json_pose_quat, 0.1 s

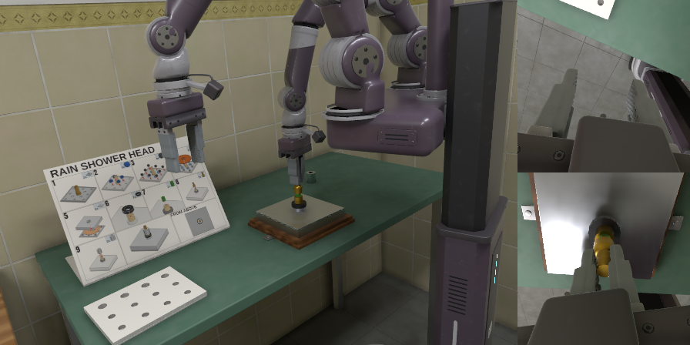R 282 89 138, 1 0 -100, 1 -100 0, 15. L 261 492 311, 0 -1 -100, -1 -100 1, 52. Base. Camera -315 974 510, 61 -73 -31, -79 -61 -10
{"right": {"position": [0.282, 0.089, 0.138], "rotation": [0.002, -1.000, -0.006, -0.003], "gripper": 0.015}, "left": {"position": [0.261, 0.492, 0.311], "rotation": [0.006, 1.000, -0.004, 0.001], "gripper": 0.052}, "base": [0.000, 0.000, 0.000]}

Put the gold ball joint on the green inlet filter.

{"right": {"position": [0.284, 0.089, 0.136], "gripper": 0.000}, "left": {"rotation": [0.005, 1.000, -0.004, 0.000]}}
